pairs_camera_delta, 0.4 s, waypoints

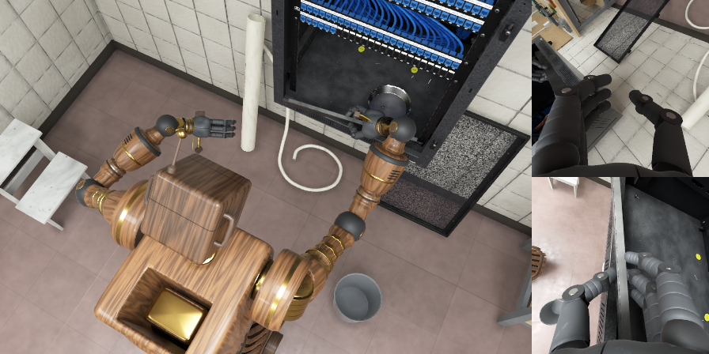R 290 -186 1553, -45 -20 87, 32 -95 -5, 0, tips 0 -13 142, 23 14 145, 0 1 144, -23 -1 144. L -135 -183 1703, 87 -3 50, -49 -25 84, 26, tips 0 22 145, 23 -21 147, 0 -21 147, -23 -21 147. Camera 2676, -3 -40 -92

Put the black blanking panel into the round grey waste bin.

R: position x=+0 y=-5 z=-13 rotation rx=+0.0 ry=+0.0 rz=-0.1 thumb thumb_x=+0 thumb_y=+21 thumb_z=-11 index index_x=+0 index_y=-13 index_z=-5 middle middle_x=+0 middle_y=-10 middle_z=-6 ring ring_x=+0 ring_y=-11 ring_z=-6 | L: position x=+1 y=+0 z=+0 grip=+1 thumb thumb_x=+0 thumb_y=+1 thumb_z=+0 index index_x=+0 index_y=+0 index_z=+0 middle middle_x=+0 middle_y=+0 middle_z=+0 ring ring_x=+0 ring_y=+0 ring_z=+0
